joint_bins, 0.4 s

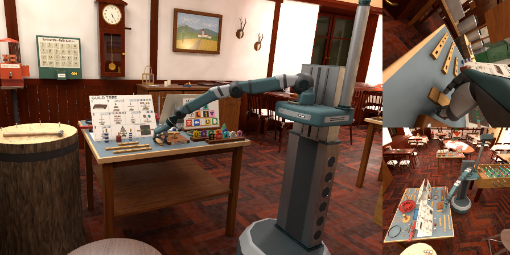R joints 42 93 30 15 -33, 638 -526 788, -10 -35 -93, 96 -28 0, 20, tips 15 22 124, 15 72 125, 6 44 74. Torso joints 724. Base. Camera 1255 1022 1311, -46 -85 -25, -89 46 5

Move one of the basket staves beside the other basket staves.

128 128 128 128 128 35 128 133 128 128 125 128 128 128 128 128 128 128 128
